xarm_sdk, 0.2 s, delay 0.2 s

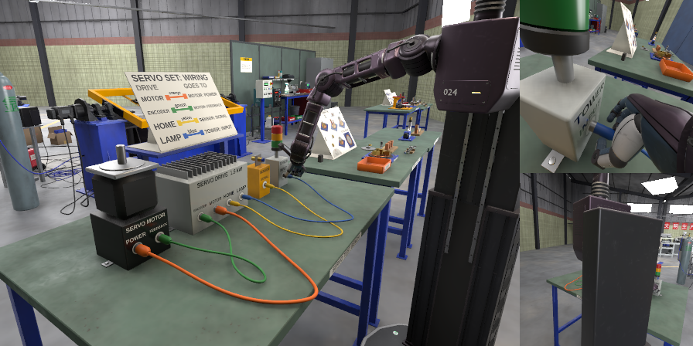R 171 -628 46, 24 -42 -87, -93 -34 -9, 17, tips 14 19 91, 14 60 92, 5 37 63, -8 34 55, -18 33 49. Base. Camera 1055 378 471, -56 -77 -29, -81 59 -1
arm.set_servo_cartesian([170.8, -628.3, 45.9, -173.8, -28.6, -72.8])
arm.set_gripper_position(180)
arm.move_thumb(13.7, 18.6, 90.9)
arm.move_index(13.9, 59.9, 91.7)
arm.move_middle(5.3, 36.7, 62.9)
arm.move_ring(-8.4, 34.3, 55.0)
arm.move_little(-18.0, 32.8, 49.3)
base.move(0.0, 0.0, 0.0)

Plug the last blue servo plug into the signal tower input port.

arm.set_servo_cartesian([160.8, -601.4, 82.1, -173.9, -28.6, -72.8])
arm.move_thumb(13.6, 17.6, 91.0)
arm.move_index(13.5, 59.6, 91.9)
arm.move_middle(5.3, 36.9, 62.1)
arm.move_ring(-8.4, 34.2, 54.6)
arm.move_little(-17.9, 32.9, 49.4)
base.move(0.1, 0.0, 0.0)
